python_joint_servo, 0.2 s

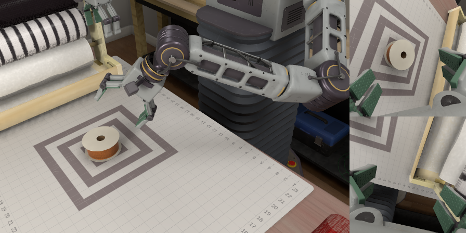R joints 100 40 -85 97 -81 100 -122, 568 -142 234, 0 0 -100, 0 -100 0, 112. L joints 51 39 -38 95 68 -75 79, 701 155 152, 43 -48 -76, 51 -57 64, 112. Torso joints 369. Camera 1007 817 670, -46 -64 -61, -78 62 -5
right.servo_j([1.742, 0.698, -1.491, 1.690, -1.420, 1.741, -2.132])
right.gripper.move(0.112)
left.servo_j([0.893, 0.675, -0.668, 1.661, 1.183, -1.304, 1.376])
left.gripper.move(0.112)
torso.move(0.369)

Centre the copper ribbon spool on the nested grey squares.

finish()
